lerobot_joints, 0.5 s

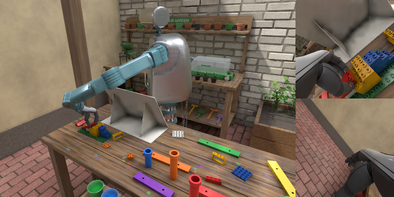R joints -49 18 92 121 86 -83 -29, 98 -581 218, 1 -1 -100, 97 -26 1, 96, tips 15 -12 123, 21 106 124, 4 106 125. L joints 82 49 -103 59 131 -79 -121, 461 344 64, -1 -2 -100, 47 88 -2, 25, tips 15 -27 124, 24 -67 125, 6 -67 125. Torso joints 292. Base. Camera 34 1312 654, 8 -91 -40, -100 -8 -2
{"right_j1.pos": -48.9, "right_j2.pos": 18.4, "right_j3.pos": 92.0, "right_j4.pos": 120.6, "right_j5.pos": 86.1, "right_j6.pos": -83.3, "right_j7.pos": -28.6, "right_grip.pos": 100, "right_thumb_x.pos": 15.0, "right_thumb_y.pos": -12.0, "right_thumb_z.pos": 123.1, "right_index_x.pos": 21.2, "right_index_y.pos": 105.7, "right_index_z.pos": 124.2, "right_middle_x.pos": 4.0, "right_middle_y.pos": 106.3, "right_middle_z.pos": 125.3, "left_j1.pos": 81.6, "left_j2.pos": 49.1, "left_j3.pos": -103.4, "left_j4.pos": 59.2, "left_j5.pos": 131.1, "left_j6.pos": -78.7, "left_j7.pos": -120.6, "left_grip.pos": 26, "left_thumb_x.pos": 15.2, "left_thumb_y.pos": -27.1, "left_thumb_z.pos": 123.8, "left_index_x.pos": 23.9, "left_index_y.pos": -67.0, "left_index_z.pos": 125.3, "left_middle_x.pos": 6.2, "left_middle_y.pos": -67.1, "left_middle_z.pos": 125.1, "t1.pos": 292.4, "forward.pos": 0.0, "left.pos": 0.0, "turn_left.pos": 0.0}

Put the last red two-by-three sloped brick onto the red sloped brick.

{"right_j1.pos": -48.9, "right_j2.pos": 18.4, "right_j3.pos": 92.0, "right_j4.pos": 120.6, "right_j5.pos": 86.1, "right_j6.pos": -83.3, "right_j7.pos": -28.6, "right_grip.pos": 100, "right_thumb_x.pos": 15.0, "right_thumb_y.pos": -12.0, "right_thumb_z.pos": 123.1, "right_index_x.pos": 21.2, "right_index_y.pos": 105.6, "right_index_z.pos": 124.3, "right_middle_x.pos": 4.0, "right_middle_y.pos": 106.3, "right_middle_z.pos": 125.3, "left_j1.pos": 81.5, "left_j2.pos": 49.1, "left_j3.pos": -103.4, "left_j4.pos": 59.1, "left_j5.pos": 130.9, "left_j6.pos": -78.6, "left_j7.pos": -120.6, "left_grip.pos": 30, "left_thumb_x.pos": 15.1, "left_thumb_y.pos": -24.6, "left_thumb_z.pos": 124.2, "left_index_x.pos": 23.8, "left_index_y.pos": -70.2, "left_index_z.pos": 125.5, "left_middle_x.pos": 6.2, "left_middle_y.pos": -69.2, "left_middle_z.pos": 125.6, "t1.pos": 292.5, "forward.pos": -0.1, "left.pos": 0.1, "turn_left.pos": 0.0}
